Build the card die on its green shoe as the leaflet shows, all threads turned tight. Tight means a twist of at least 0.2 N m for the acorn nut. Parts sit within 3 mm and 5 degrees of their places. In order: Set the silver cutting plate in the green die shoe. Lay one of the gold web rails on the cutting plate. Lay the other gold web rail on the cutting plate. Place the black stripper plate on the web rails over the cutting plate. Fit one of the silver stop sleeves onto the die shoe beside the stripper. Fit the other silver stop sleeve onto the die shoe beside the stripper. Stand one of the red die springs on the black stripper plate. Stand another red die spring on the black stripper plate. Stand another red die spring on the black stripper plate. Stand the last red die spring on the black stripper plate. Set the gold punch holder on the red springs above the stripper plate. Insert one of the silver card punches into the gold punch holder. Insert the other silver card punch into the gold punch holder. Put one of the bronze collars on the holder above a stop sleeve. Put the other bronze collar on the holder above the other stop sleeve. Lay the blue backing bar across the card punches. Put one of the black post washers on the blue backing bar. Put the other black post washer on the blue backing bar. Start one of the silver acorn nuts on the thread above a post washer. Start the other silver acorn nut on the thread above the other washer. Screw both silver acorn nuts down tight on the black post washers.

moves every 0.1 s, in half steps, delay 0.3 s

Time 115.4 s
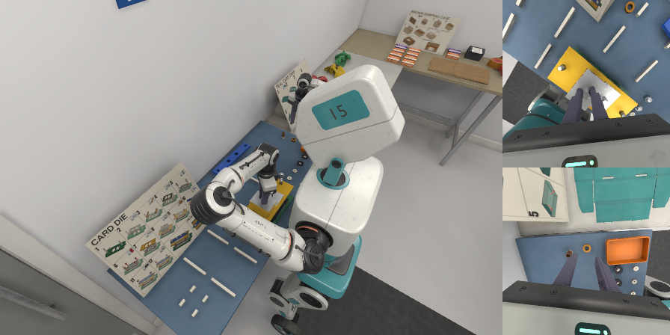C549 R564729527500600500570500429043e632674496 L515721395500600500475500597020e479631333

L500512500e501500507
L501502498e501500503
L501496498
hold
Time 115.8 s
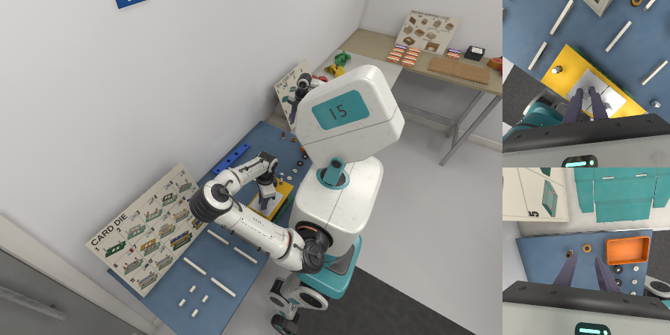C549 R564729527500600500570500429043e632674496 L515730395500600500475500597020e478633336

hold
L500500500500500500524
hold
hold
hold
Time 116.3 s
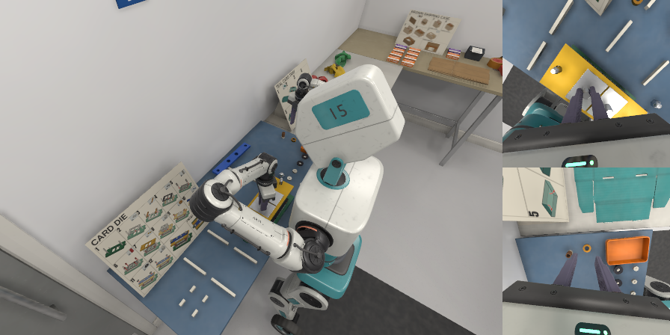C549 R564729527500600500570500429043e632674496 L515731395500600500475500597020e478634337

hold
hold
hold
hold
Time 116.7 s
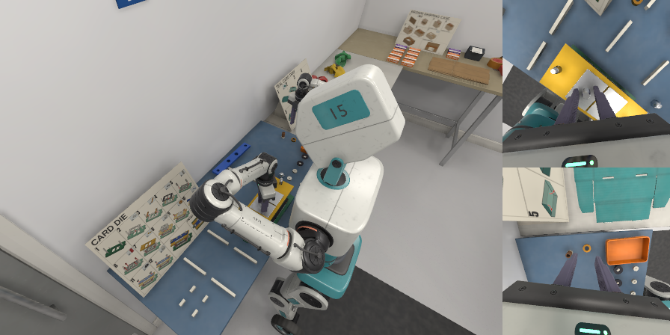C549 R564729527500600500570500429043e632674496 L515731395500600500475500597036e478634337

L501488498
L501466498
L483450507500498500500
L454446522500494500500
L427468535499492502500e496504494
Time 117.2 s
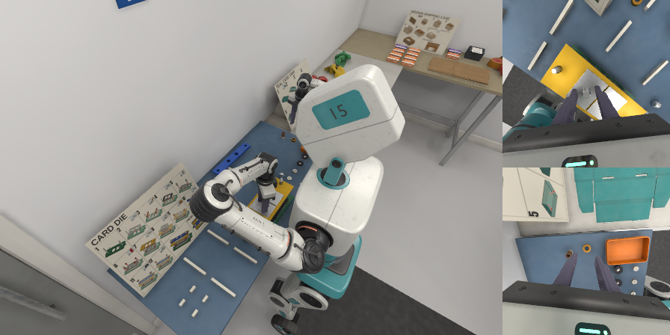C549 R564729527500600500570500429043e632674496 L515729395500600500475500597044e478633336

L407502543499490502500e492518512
L398530548498488504500e483532525
L396544547498488504500e482538531
L398548548500488504500e485540535
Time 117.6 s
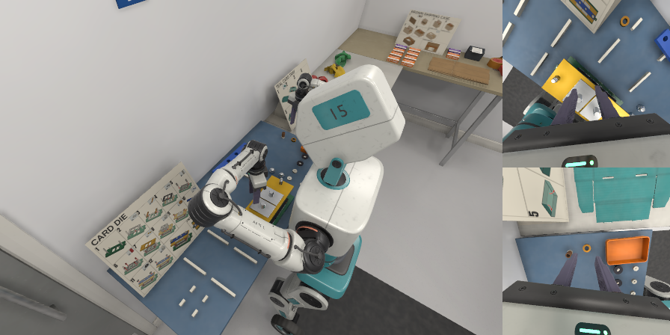C549 R564729527500600500570500429043e632674496 L506720399500600500472500596044e477633333

L398550548500488504500e488542539
L398550548500488504500e489546541
L398550548501488503500e491552545
L404552546501488503500e496554549
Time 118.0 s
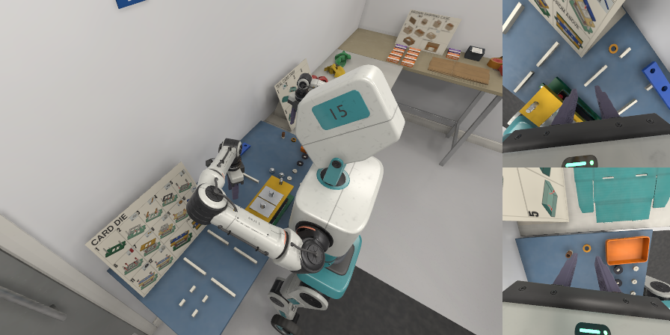C549 R564729527500600500570500429043e632674496 L481730411498600498462501592044e474641339

L412556543500490504500
L429552534502492505500
L456544521
L477528511
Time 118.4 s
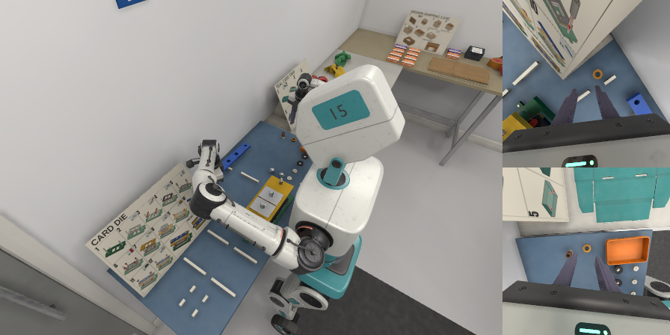C549 R564729527500600500570500429043e632674496 L459741421498600497454502589044e472652349

L493512505501500503500
hold
hold
hold
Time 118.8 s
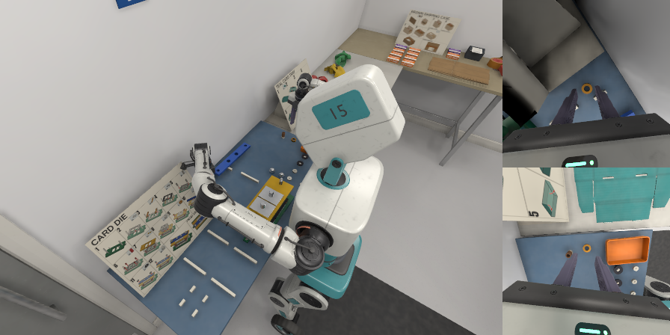C549 R564729527500600500570500429043e632674496 L451748424496600497451501587044e472662356

L500500500500500500494
hold
hold
hold
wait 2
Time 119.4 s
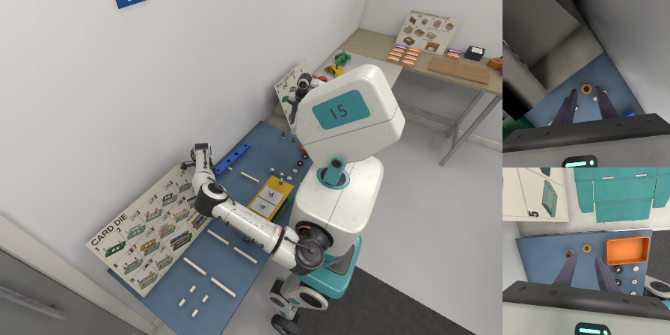C549 R564729527500600500570500429043e632674496 L451749425496600497451500587044e472662356

L500510500
L499526502500498500500
L499536502
L500534500
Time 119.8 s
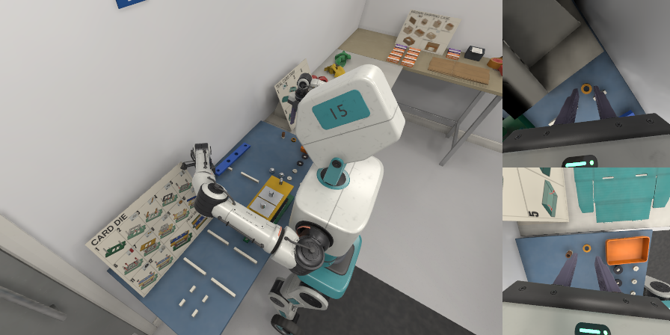C549 R564729527500600500570500429043e632674496 L451749425496600497451500587038e472662356

L500522500
L500510500
hold
hold
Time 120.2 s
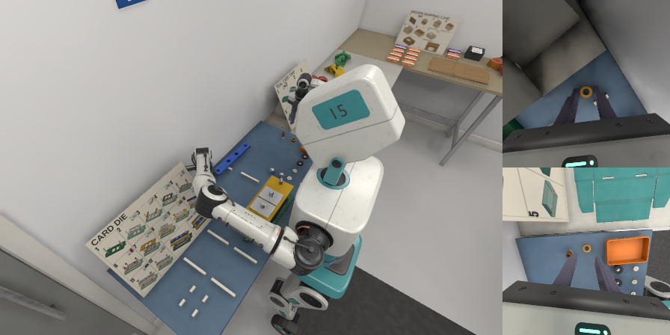C549 R564729527500600500570500429043e632674496 L451756425496600497450500587038e472665357

L500500500500500500462
hold
hold
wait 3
L500496500
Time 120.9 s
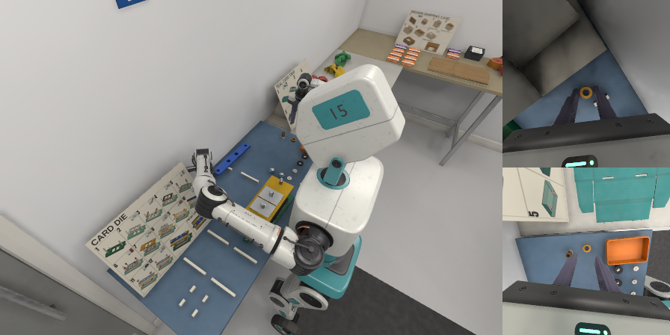C549 R564729527500600500570500429043e632674496 L451757425496600497450500587035e472666357

L500476500e504480497
L504452497
L522432482
L541422462
L560430443e495430433
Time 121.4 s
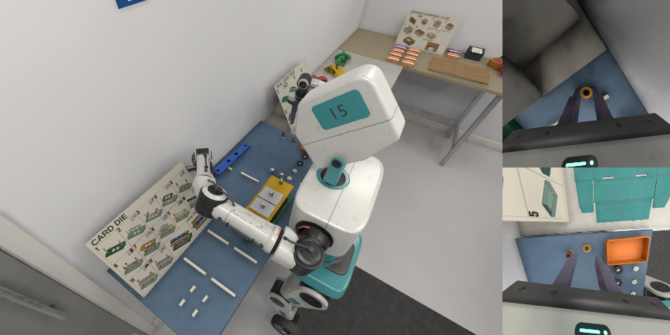C549 R564729527500600500570500429043e632674496 L451756425496600497450500587029e472664357

L575444430e501430427
L582452425
L583454423
L585454424
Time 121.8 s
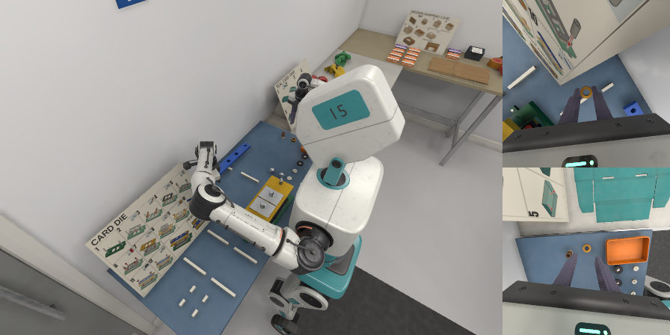C549 R564729527500600500570500429043e632674496 L459739418495600498451499587029e471651347

L585454424e518454433
L583454423e521456435
L583458423e522464437
L582468425e521472444
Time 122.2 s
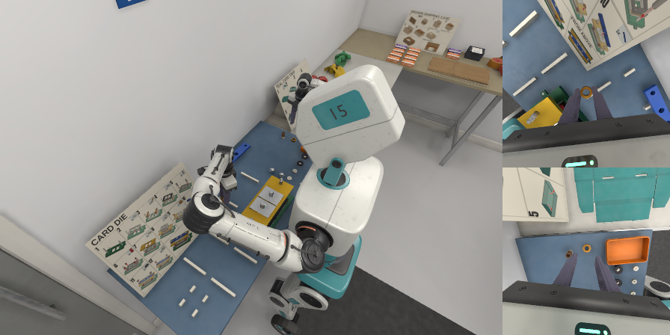C549 R564729527500600500570500429043e632674496 L477729401495600498451499587029e473640331

L577482431
L556502450
L533518469
L515516487
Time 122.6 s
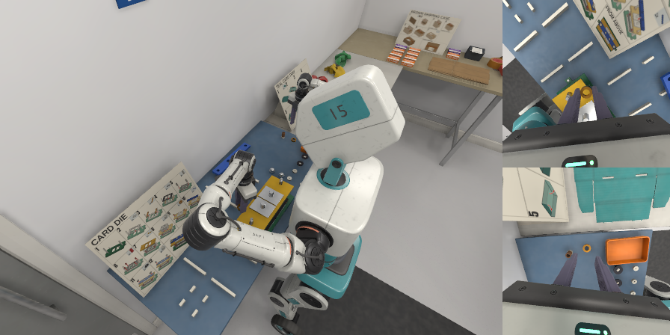C549 R564729527500600500570500429043e632674496 L495720385495600498451499587029e478631317

L504506496
hold
L500500500
L500502500
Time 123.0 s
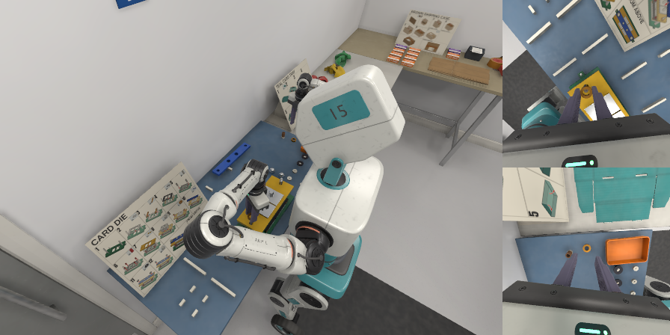C549 R564729527500600500570500429043e632674496 L503722377495600497450500587029e479630313

L500508500
L500516500
L500520500
L500518500
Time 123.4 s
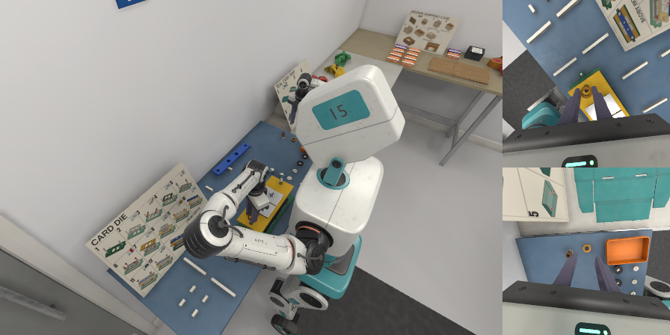C549 R564729527500600500570500429043e632674496 L503722377496600497450500587029e479630313

L500516500
L500518500
L500524500
L500528500
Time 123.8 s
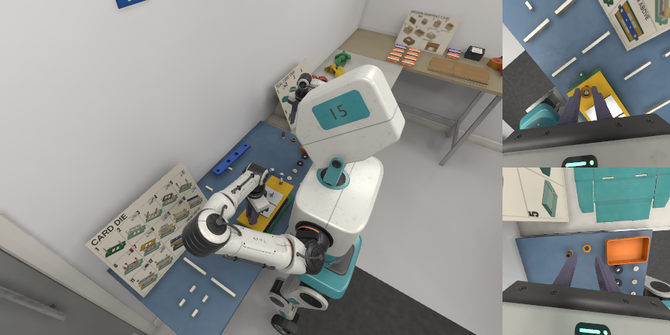C549 R564729527500600500570500429043e632674496 L503726377496600497450500587029e477632314

L500524500
L498518499
hold
L500502500
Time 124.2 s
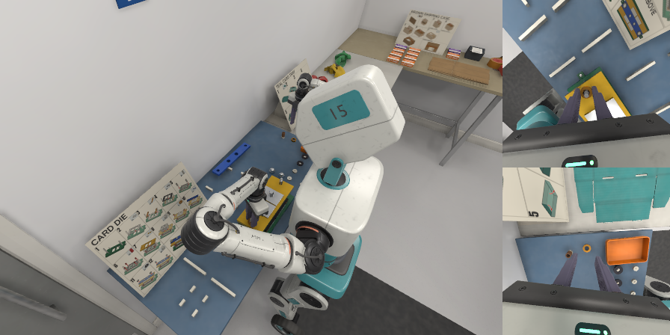C549 R564729527500600500570500429043e632674496 L503731377496600497451500587029e476633317

hold
hold
L500502500500500500522
hold
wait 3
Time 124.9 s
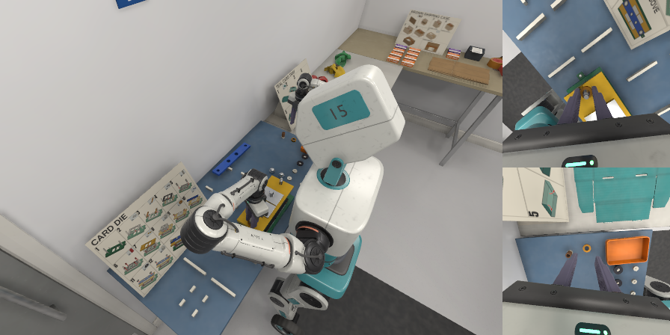C549 R564729527500600500570500429043e632674496 L503733377496600497451500587029e475634317

hold
R500508500500506500500 L500488500e506490496
R500522500500516500500 L500470500e512484488
R500540500498524499500 L493450492
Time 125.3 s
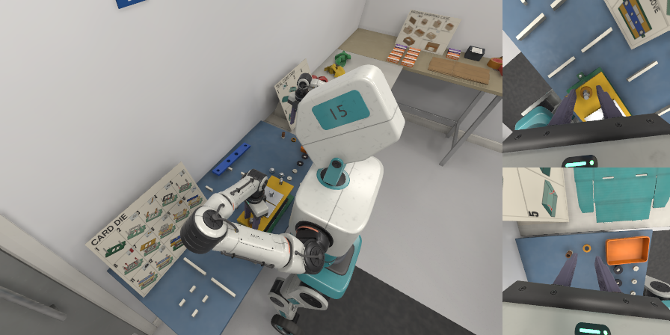C549 R564729527500600500570500429043e632674496 L503733377496600497450500587051e475634318

R500552500500530500500 L484432479
R498550499500528500500 L469444455
R501538498500520500500 L451478429501500498500
R501522498500510500500 L440506414
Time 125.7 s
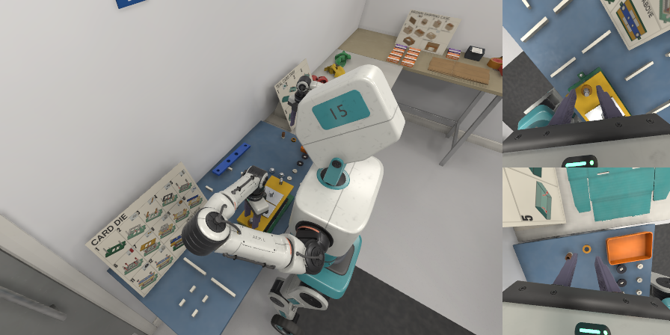C549 R564733527500600500564500423043e632675496 L503729377496600497451500587051e477632314

R498508499 L437516411499500497500e516566387
L437518411e524572393
R500500500 L436518413500500500500e528592398
L436520413500500500500e534600410
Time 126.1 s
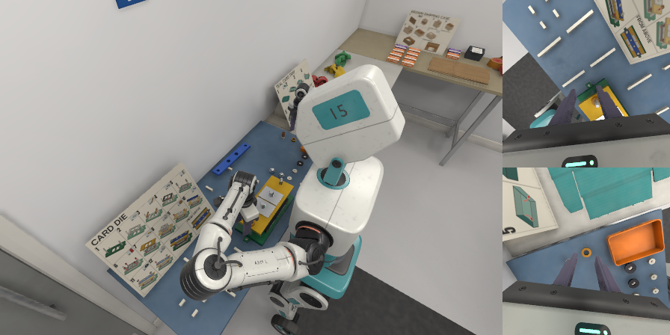C549 R564743527500600500549499413043e633676496 L493720363497600499451499587051e479639291

L435520410498500499500
L438520413498500499500
L444522419
L454520435
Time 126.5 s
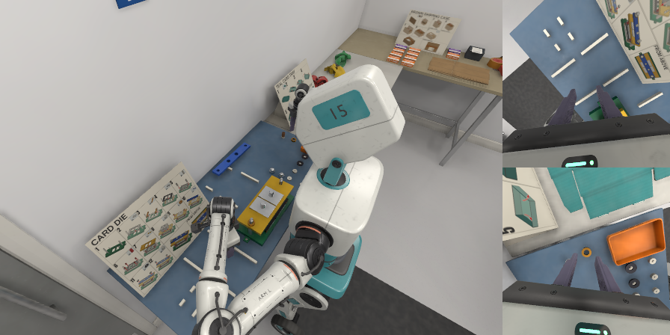C549 R564743526500600500549500413043e633676496 L479724343499600500451499587051e486659268

L467514455497500501500
L479508474
L492504489
hold
